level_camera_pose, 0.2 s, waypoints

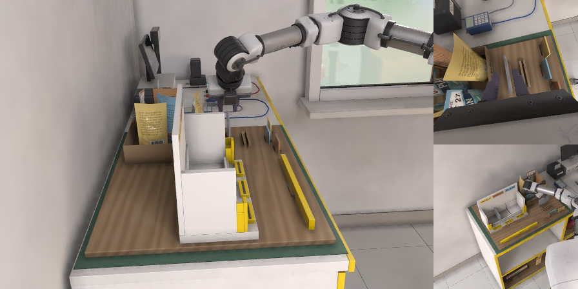R 19 404 1199, -4 80 60, 100 0 7, 29. Base. Camera 527, -1 40 92, 100 3 0
R505601550496580560600500507029 B500500500

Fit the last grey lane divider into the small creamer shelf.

R505602550497580560600499505029
